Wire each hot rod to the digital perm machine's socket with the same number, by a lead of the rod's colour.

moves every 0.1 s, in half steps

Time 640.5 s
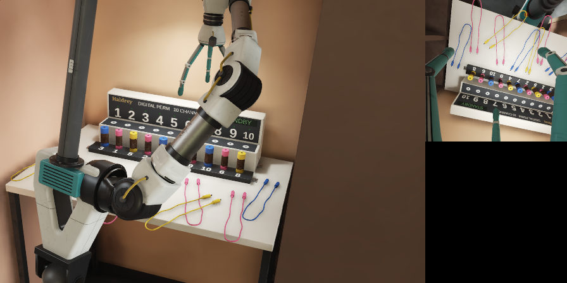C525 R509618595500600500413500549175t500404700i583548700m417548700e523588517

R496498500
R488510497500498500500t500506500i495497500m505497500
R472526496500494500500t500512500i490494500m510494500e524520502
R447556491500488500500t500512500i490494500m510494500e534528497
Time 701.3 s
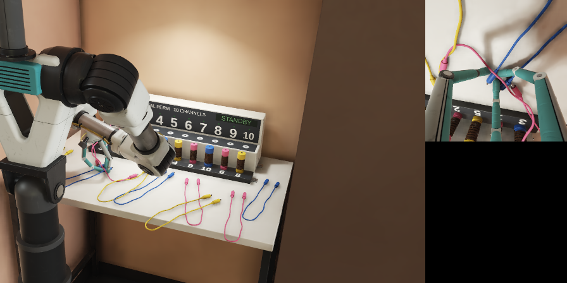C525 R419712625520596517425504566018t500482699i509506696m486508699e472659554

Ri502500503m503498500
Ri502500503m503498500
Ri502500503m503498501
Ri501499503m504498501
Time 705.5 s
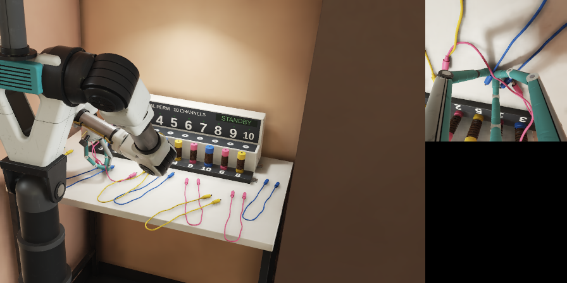C525 R420711625520597517425503566003t500484697i502499696m495502698e473659554

Rt500488503i522515503m481511501
Rt500487502i524516503m478512501
Ri515509502m485509501
Rt500498500i509505501
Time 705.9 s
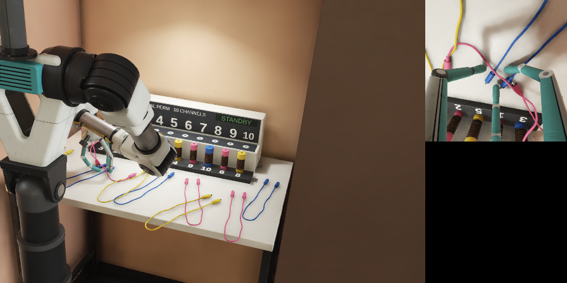C525 R420711625519597517425503566042t500471699i521512698m475515699e473659554

Ri507504502
Ri508504502
hold
Ri509504502
Ri509505503m500500501
R496500498i509505503
R496492498i510505503
R496482498
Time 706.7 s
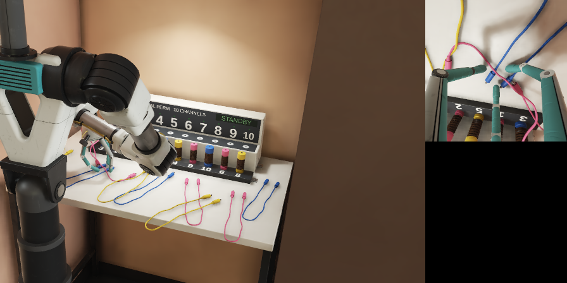C525 R420710625519597517425503566046t500471699i526515700m475515700e473659554

R496472500
R496468500t500502500i499499500m503498499
R496474500t500504501i488493499m505497500
R498484498i487493499
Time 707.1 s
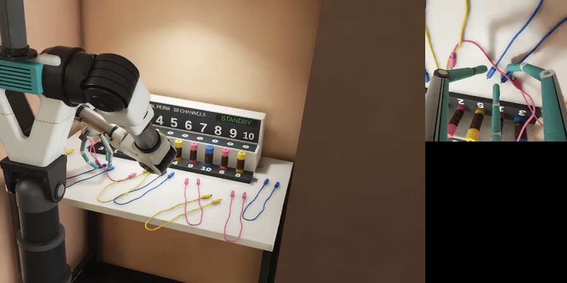C525 R420706625519597517425503566039t500474700i524513701m478513700e473658555

Rt500505500i493497499m504497500
R498496498t500503499i497499498
Rt500510497i488493496m512493496
Rt500502500i498499500m502499500
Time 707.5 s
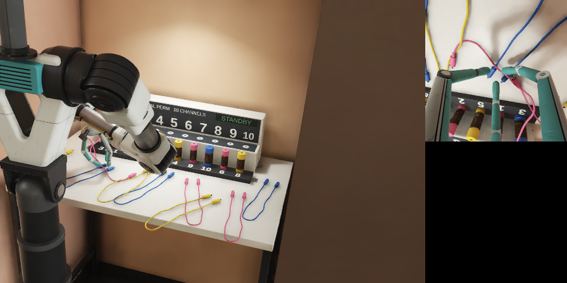C525 R420706625519597517425503566020t500482698i513508698m486508698e473658555

Rt500507498i492495497m509495497
Rt500497502i505503502m496503502
Rt500498501
hold
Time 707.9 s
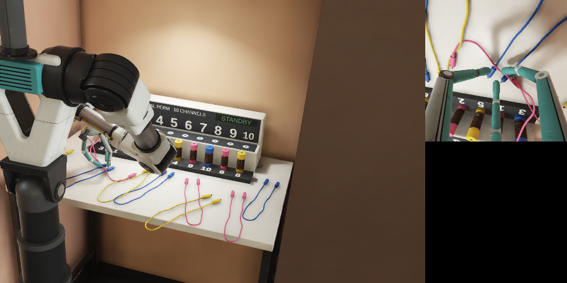C525 R420706625519597517425503566024t500481699i515509699m485509699e473658555

hold
Rm499500500
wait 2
R505500506496502504500
R515502513491502509500
R530504529482502521500
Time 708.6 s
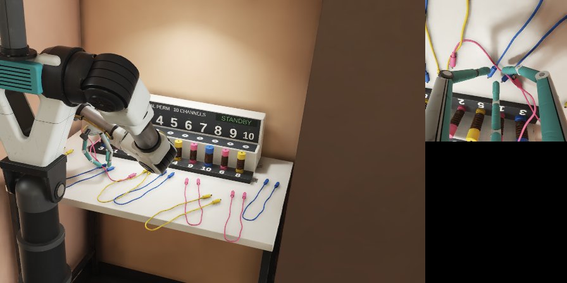C525 R421706626518597515425503566027t500480699i517510700m483510699e473658555

R539510535478500528500
R535520531480500524500
R523528518
R507528507496500506500
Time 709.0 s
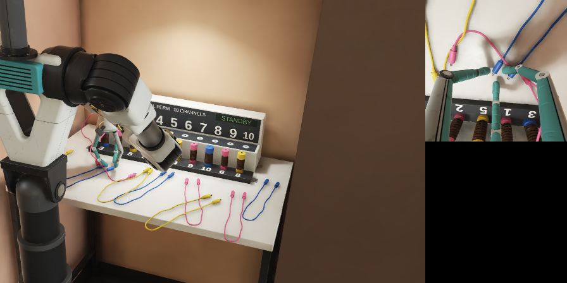C525 R426709631505600504425501566027t500480699i517510700m483510699e476656556

R498522500
R494512496
R489506489
R484502481e502504496
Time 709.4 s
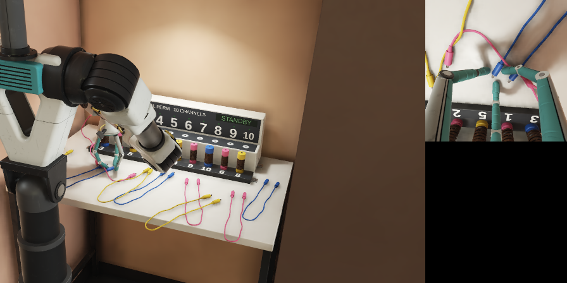C525 R426712630504600504425501566026t500480699i515510699m483510699e476656556

R476502474
R476500474i504501501
R480500478
Ri505501502
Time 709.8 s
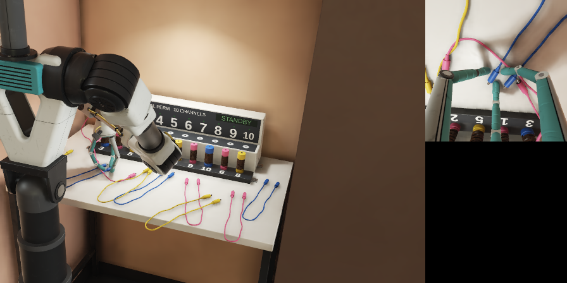C525 R422712627504600504425500566025t500480699i514509698m483510699e476658554

Ri506501502
hold
Ri506501502
Ri507502502
hold
R494502496504500494500i507502502
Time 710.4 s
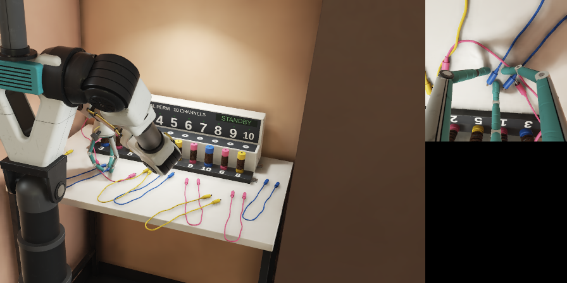C525 R422712626504600504425500566026t500480699i516509699m483510699e476658554

R491502491511500485500i507502502
R489506489516500479500
R489514489516500479500i507502503
R493522493511500487500i508503503
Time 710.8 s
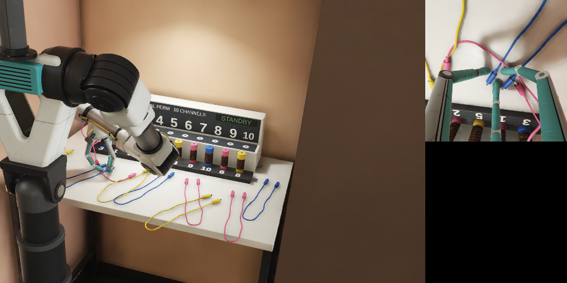C525 R421712626513598512425502567024t500480699i514508698m483510699e475658554

R496528496507500493500i509503504
R500530496t500504500i502501503m504498500
Ri501501503
Rm504498500
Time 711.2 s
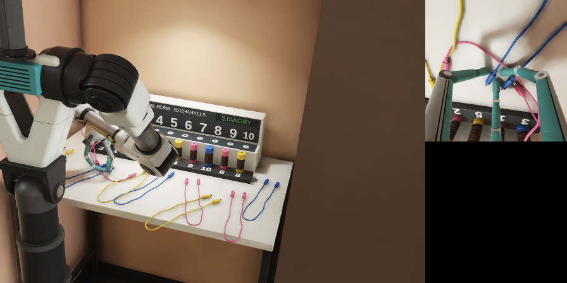C525 R421712626515598514425502567019t500482699i511507696m486508699e474659554

Rt500504500i501500503m504497500
Ri502500503m504498500
Ri502500503m504497500
Rm505497500
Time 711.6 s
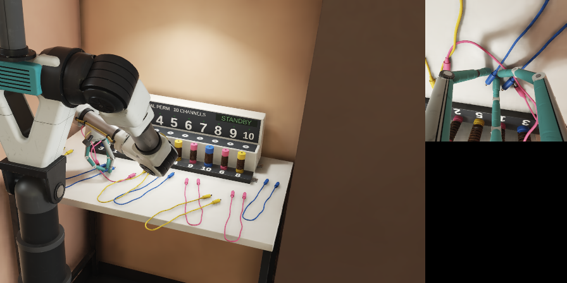C525 R421712626516598514425503567014t500483699i508506697m490506700e474659554

Rt500498501i502500503m500499500
Ri501500503
Rt500498501i501500503
Rt500497501i501500503m500501500
Ri501499502
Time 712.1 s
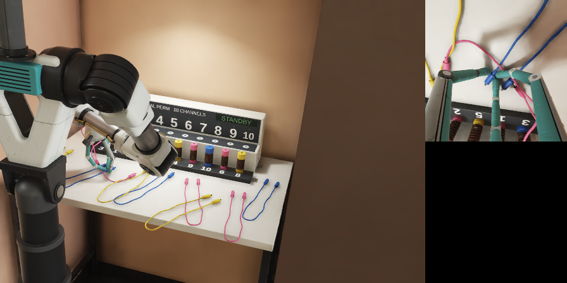C525 R421713626516598514425503567011t500482698i504503697m490505700e474659554

Rt500502500i498498500m507496498
Rt500514496i485491493m521489491
Rt500525491i474484485m533481482
Rt500527490i472484482m534481480
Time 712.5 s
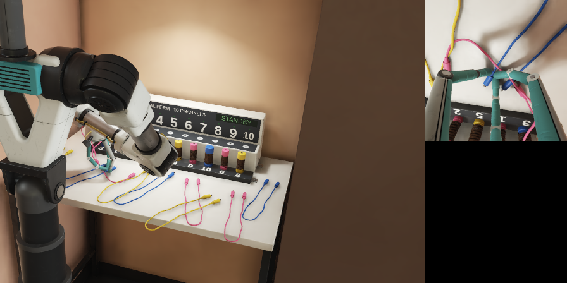C525 R421713626516598514426503567003t500485696i501499696m494503697e474659554

Ri473485483m533482482
Rt500523492i474485484
hold
hold
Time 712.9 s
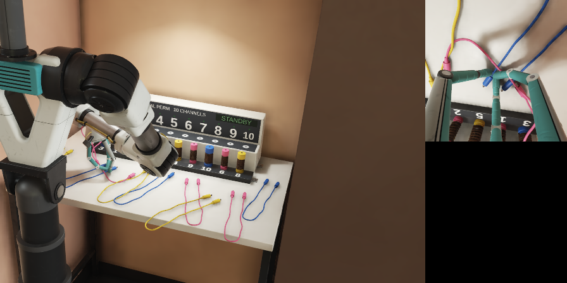C525 R422713626516598514426503567001t500485696i500499695m496503696e474659554

R498516498
R498508498m530482484
R498494498
R496474498
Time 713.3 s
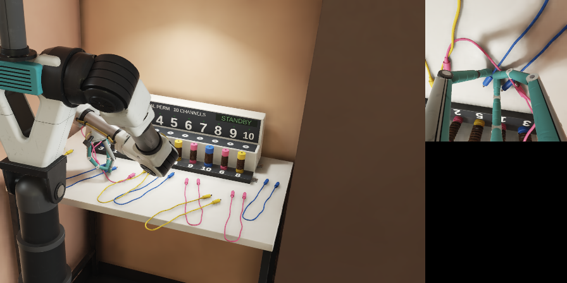C525 R422713626516598514426503567003t500485696i498497694m499505696e474659554

R496460498
R496456498t500522493i481490489m522479486
R498468498t500511498i500498502m508488495
R498482498t500506499i506501505m502492498
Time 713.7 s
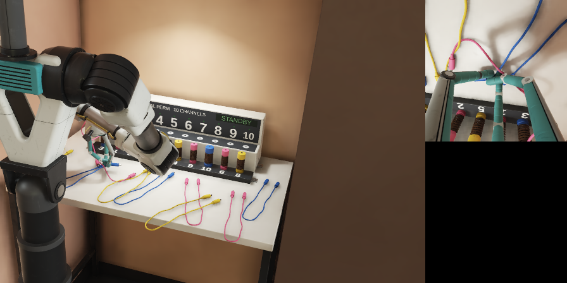C525 R421707626515598514426502567011t500489696i485493688m507503694e474658555

Rt500507499i505501505m503491498
Rt500509498i504501503m505490497
hold
Rt500510497i502500502m507489496
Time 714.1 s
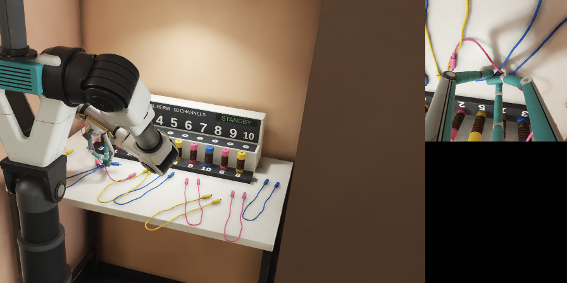C525 R421706626516598514426502567010t500489698i485493690m506503696e474658555

Rt500511497
R498508500
R498518500i501499501m508489495
R498526498t500511496
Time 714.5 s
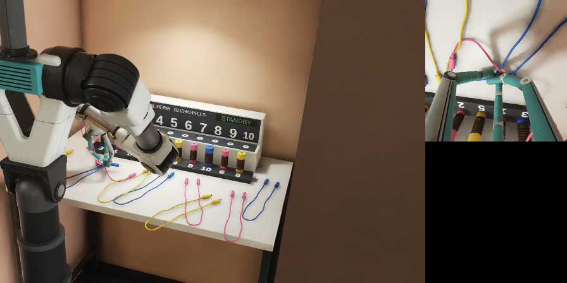C525 R421708626516598514426502567009t500490698i486492691m507503696e474658555

R498526498i500500501
R498518498t500502499i510506505m498496499
Rt500489501i527516508m481505502
Rt500480502i538522509m469512504
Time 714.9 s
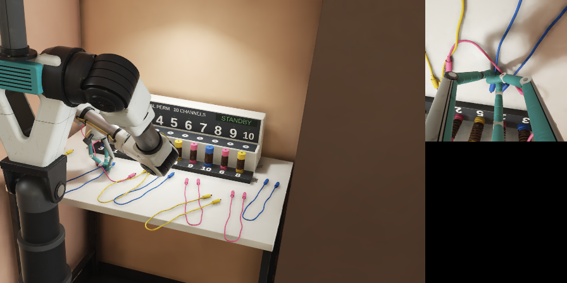C525 R421711626516598514426502567009t500491697i487492691m508503696e474659554

Rt500480502i535521508m469512504
Rt500490501i519512502m483506501
Rm494502500
Ri507504501m500499500
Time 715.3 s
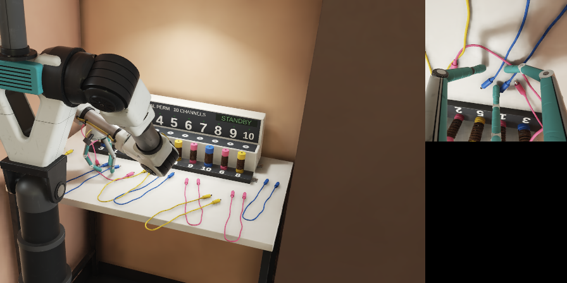C525 R422711626516598514426502567044t500471699i522513698m474515699e474659554

hold
Ri506504502
Ri507504502
hold
R496500498i507504502
R496490498
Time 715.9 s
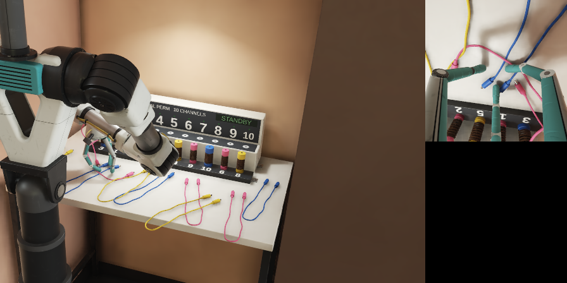C525 R422711626515598514426502567044t500471699i523513699m475514700e474659554

R496478498i508505502
R496470500
R496466500t500503500i498499500m503498500
R498474500t500505500i490494499m505497500
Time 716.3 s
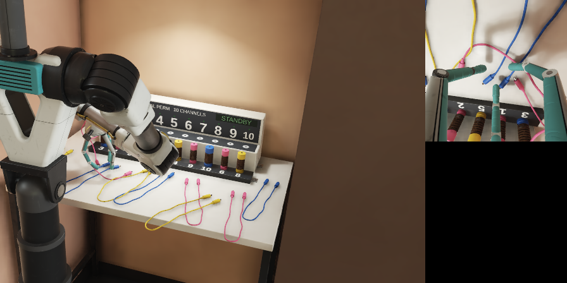C525 R421707626515598514426502567045t500472699i528517700m477513700e474658554

Rt500505500i488493499m505497500
Rt500505500i494497499m505497500
Rt500501500m501500500
Rt500508498i490494497m510494497
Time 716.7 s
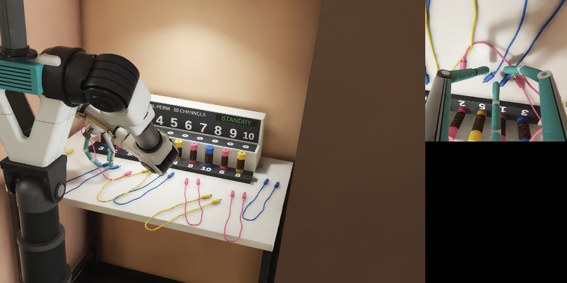C525 R421706626516598514426502567032t500477699i520512699m482511700e474658555

Rt500502500i498499500m501500500
Rt500507498i492495498m509495497
Rt500498501i503502501m496502501
hold
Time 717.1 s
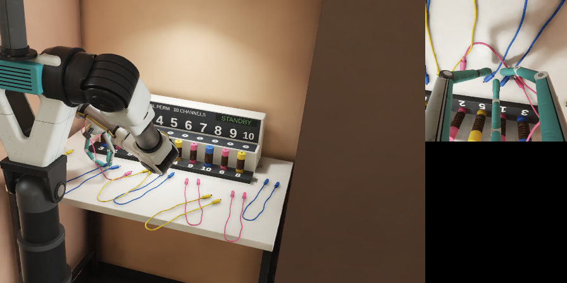C525 R421706626516598514426502567021t500482699i514509698m486508698e474658555

Ri504502502
hold
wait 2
R502502504500510498500
R507508513502520496500
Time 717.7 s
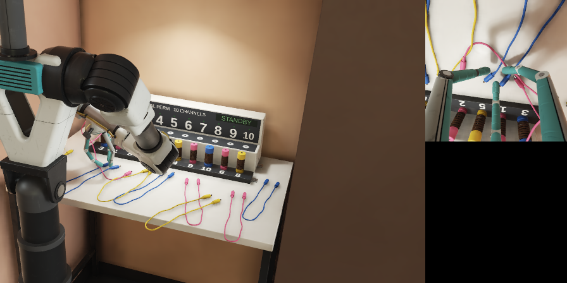C525 R422706626516598514426502567027t500480699i517510700m483510699e474658555

R514520523503536492500
R520530530505542490500
R514538523505534492500
R507542513
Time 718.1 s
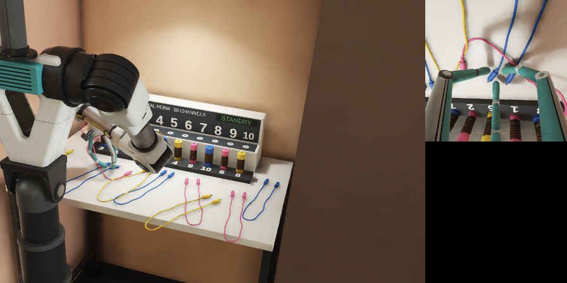C525 R425710630523597511442504581027t500480699i517510700m483510699e469658556

R502538502
R502534498t500502500i500500501m502499500
R504530498t500505500i502501503m504498500
Rt500503501i502501504
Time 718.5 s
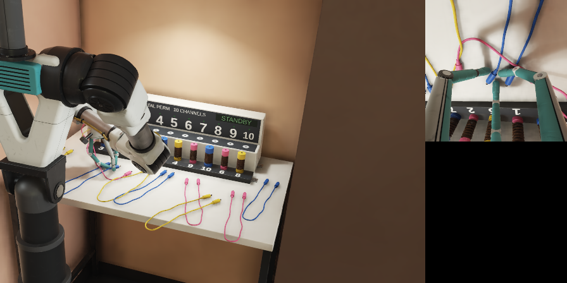C525 R425712631524596512444503583019t500481699i509506696m485509699e468658556

Rm504498501
Rt500503500i502500503m503498500
Rt500503501i502500503m504498500
Ri502500503m505497500
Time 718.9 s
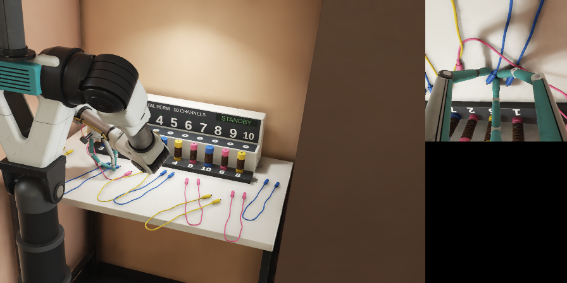C525 R425712631524596511444504583013t500482699i506505697m489506699e468658556

R504528498500500502500i502500503
Rt500498501i501499503m504497500
Rm500500499
Rt500504499i499498500m507496497
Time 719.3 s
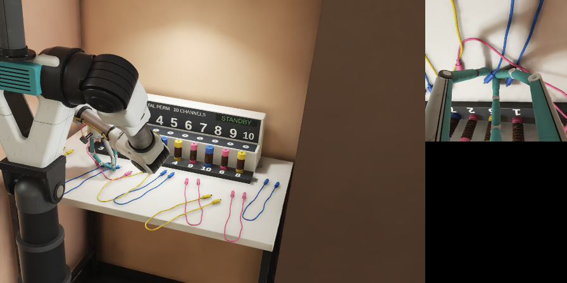C525 R425712631524596511445504583009t500481699i503503697m492504700e468658556

Rt500516495i486491493m521489490
Rt500526491i475484485m533481482
Rt500529489i471482482m536480479
hold
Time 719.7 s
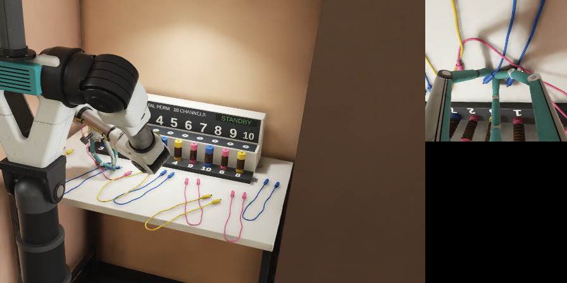C525 R425713631524596511445504583004t500484697i501501696m494503697e468658556

Rm535481481
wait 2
R500522500
R500516500
R500506500
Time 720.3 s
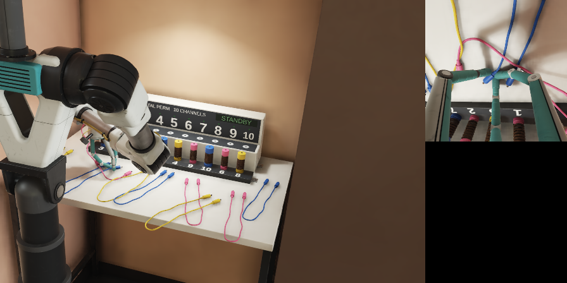C525 R425713631524596512445504583003t500484697i501501696m494502697e468659556

R500486500
R500468498
R498458498i472483483e509488509
R496460496t500519494i480487489m526485486
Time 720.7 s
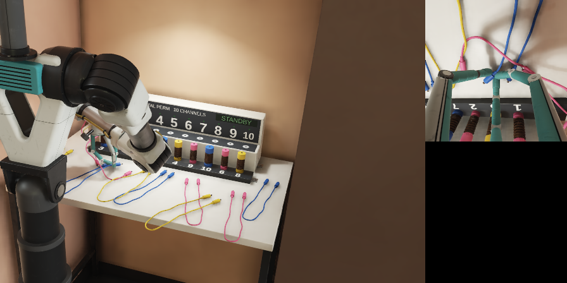C525 R425709631523597511444504583003t500485697i501502696m495503698e469658557

R496474496t500517495i482488491m524486488
R498486498
hold
Rt500518494
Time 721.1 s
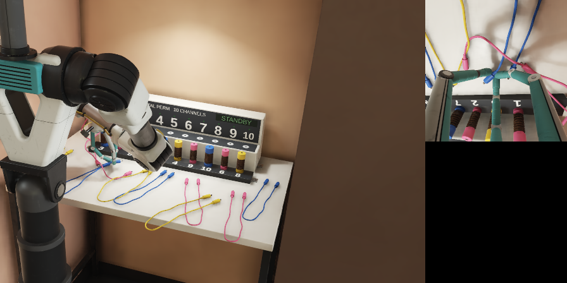C525 R426706631523597511444504583004t500484697i502502697m495504698e469657557

hold
hold
R496482498510514499500
R496464496522530502500
R495434492542552506500
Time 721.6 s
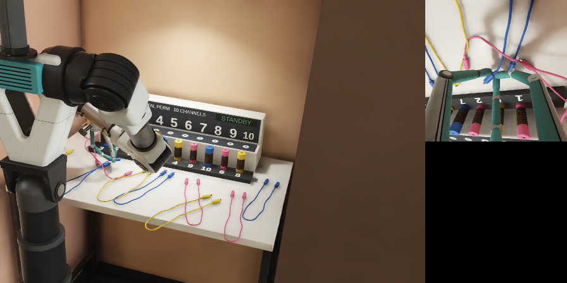C525 R425703631524596516453497588004t500484697i502502697m495504698e469658556

R497410492557570509500t500520494i479487489m526484487e519508484
R500398496571584516500t500523492i476485486m530482483e529502488
R504396504578592525500t500525491i473483484m533481481e519508484
R511408517581592537500t500527489i471482482m534480479e503524466
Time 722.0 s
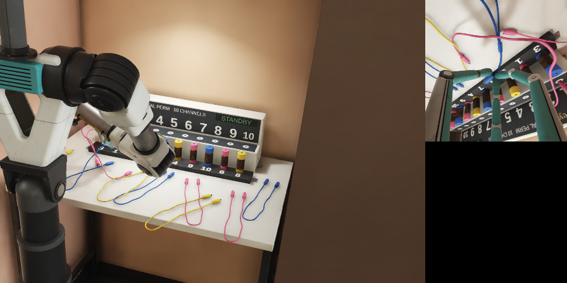C525 R426686633528587541500457590004t500485697i502502697m495504698e472659553

R515420531584590545500e492534455
R528438551584584551500e496536448
R536454569585578558500t500526490e499536444
R545470584587572564500e503536438
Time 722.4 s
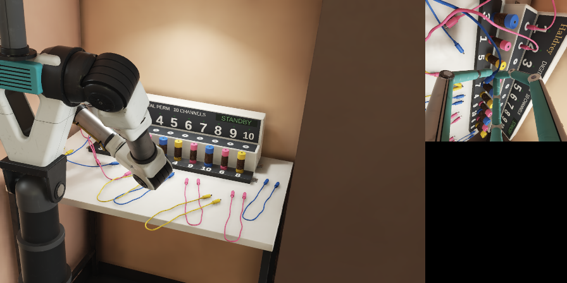C525 R431675643530570565554431548003t500485697i502502696m495504698e471665545

R550480595588566570500e503534438
R554486601588558576500e503530438
R553492603587550582500e499526446
R548502598580538577500e496520455
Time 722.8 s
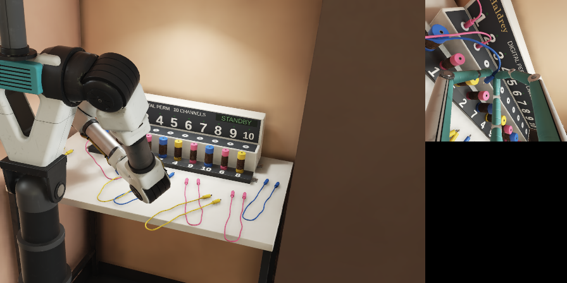C525 R441671662530545584589454492003t500485697i502502696m495504698e470670536

R540516592568528568500e492514471
R531528581546516546500e493504493
R524538570526508526500e495496512
R518536552t500524491i473483484m532480481
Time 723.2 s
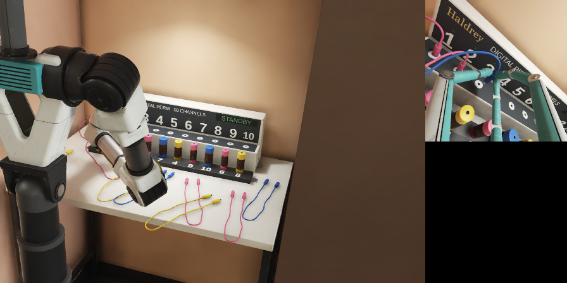C525 R446675676529530591595483475003t500485697i502502696m495504698e469672533

R511530535t500517494i481488490m524485487
R504516518
R499506508
hold
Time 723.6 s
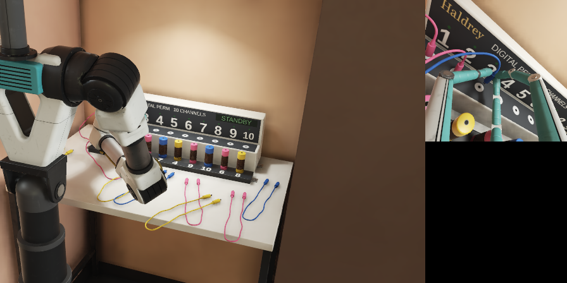C525 R448678679529530591595484475004t500484697i502502697m495504699e468671535

hold
hold
R496506500500500498500
R496514500502500496500
R496524500
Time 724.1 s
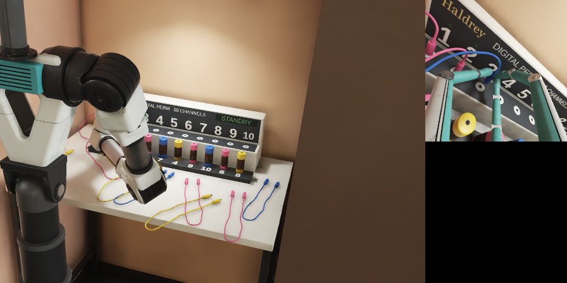C525 R448679680530529591595483475004t500484697i502502697m495504699e468671535

R496528500504500496500
R496528500
R496526498
R498520498
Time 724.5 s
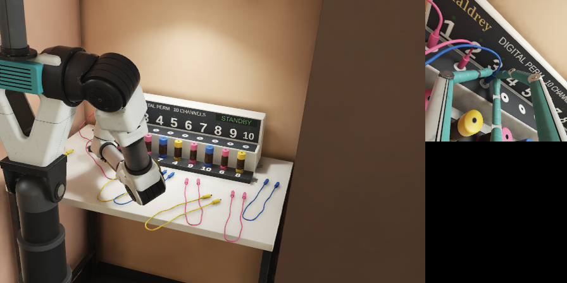C525 R447683680530527592595482474004t500485697i502502697m495504699e467672535

R498516498
R500514498t500520493i477486488m527483485
Rt500523491i473484485m530481482
Rt500526490i470482482m533479480
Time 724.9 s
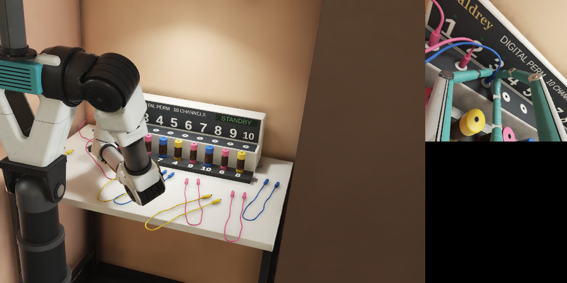C525 R447685680530526592595482474004t500485697i503502697m496504698e467672534

hold
hold
R504512498t500533485i461477474m541474471
R508518497t500535484i459476472m543473469
R508522497
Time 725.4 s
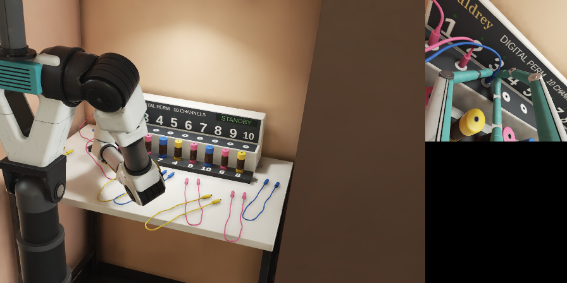C525 R447685680530526592595483474003t500486697i503502697m497504698e467672534

R508524497t500535484
R506528497
R506528497
hold
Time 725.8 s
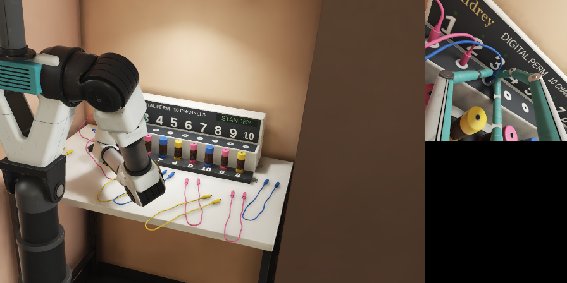C525 R447686680529525592595483474003t500486696i503503697m497504698e467672534

hold
hold
R504510496t500532486i461477475m540474472
R504500496t500524491i471483484m530480482
R504498496t500508497i490494495m511493495
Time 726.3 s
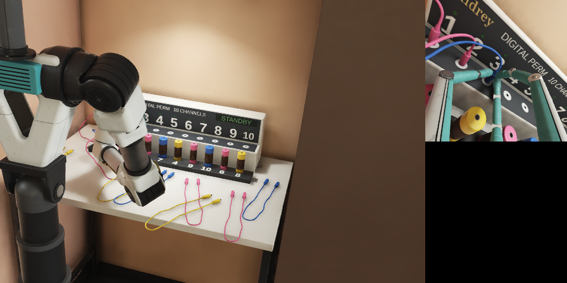C525 R448686680529526592595483475004t500485697i503503697m496504699e467672534

Rt500500499i501500500m500501500
Rt500499500i502501501m500501500
Ri502501500m500501499
Rt500500499i502501500m499501499
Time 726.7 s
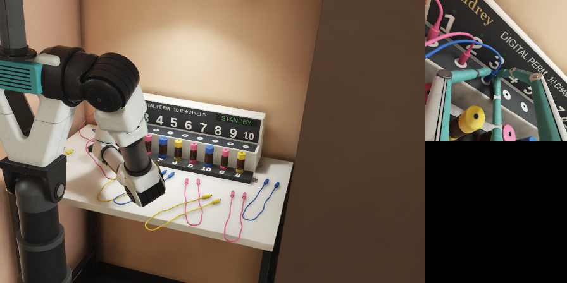C525 R448686680530527592595482474009t500481697i506504697m495506699e467672533

Rt500500499
hold
Ri500501500
R497494492t500502500
R493488483i501501500m499501500
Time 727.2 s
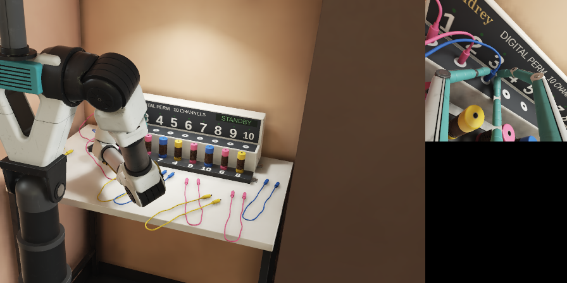C525 R448686679530527592595482474012t500480697i507505697m494506698e467672533

R489480469
R482472452
R472464425t500499501i504502501m497501501
R467462399498498498500t500497502i508504501m491503501
